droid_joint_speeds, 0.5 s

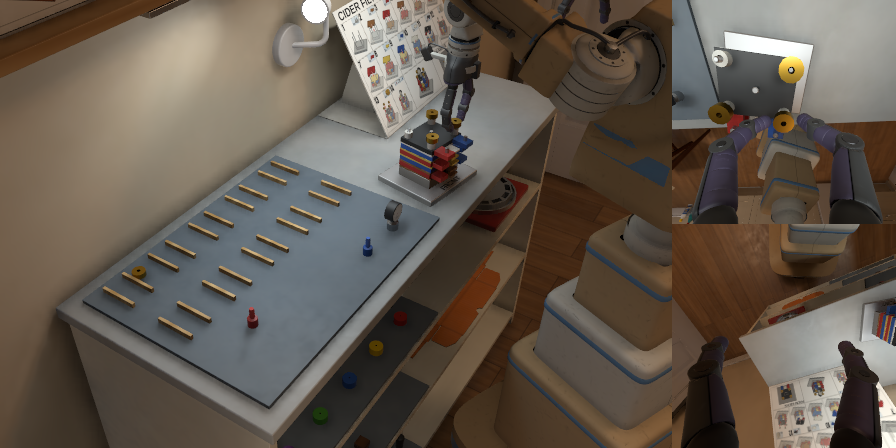R joints 132 10 -115 96 -69 38 84, 387 -134 267, 0 0 -100, 0 100 0, 126, tips 0 -74 146, 0 74 147. L joints 114 16 -120 100 -63 18 -74, 397 171 134, 0 0 -100, 40 -92 0, 30, tips 0 23 146, 0 -23 147. Torso joints 503. Base. Camera -542 1057 871, 66 -42 -62, -54 -84 0

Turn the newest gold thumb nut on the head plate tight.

[0.00, 0.00, 0.00, 0.00, 0.00, 0.00, 0.00, 0.00, 0.000, 0.000, 0.000, 0.000, 0.000, 0.000, -0.18, 0.07, 0.28, -0.05, -0.28, -0.12, 1.90, 0.77, 0.000, 0.000, 0.000, 0.000, 0.000, 0.000, 0.000, 0.000, 0.000, 0.000]
